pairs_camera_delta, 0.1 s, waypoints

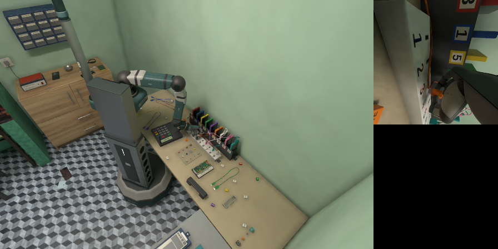R 113 104 1561, 52 85 6, 79 -51 34, 2, tips 14 35 106, 18 59 107, 7 45 63. Base. Camera 1249, 1 -69 -73

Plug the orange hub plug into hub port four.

position x=+2 y=+4 z=-2 rotation rx=+2.5 ry=+1.3 rz=+1.1 grip=-2 thumb thumb_x=+5 thumb_y=+16 thumb_z=-9 index index_x=+4 index_y=-16 index_z=-11 middle middle_x=+0 middle_y=-1 middle_z=+1
